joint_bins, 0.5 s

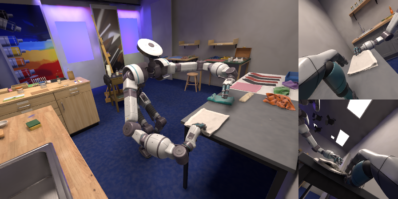R joints 72 29 -23 69 142 -79 -87, 795 -137 810, 1 94 -34, 1 34 94, 8, tips 22 44 154, 30 74 155, 6 70 155. L joints 119 68 -84 96 141 -51 -65, 758 273 908, 13 -41 -90, -28 86 -43, 119, tips 22 12 152, 30 -126 155, 6 -128 154. Torso joints 280. Base. Camera 1176 -866 1407, -72 57 -41, 65 76 -8

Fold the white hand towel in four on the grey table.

128 129 129 129 128 128 129 0 128 128 128 128 120 128 128 122 128 128 128 128 128 128 128 128 255 128 128 128 128 128 128 128 128 128 128 128 128 128
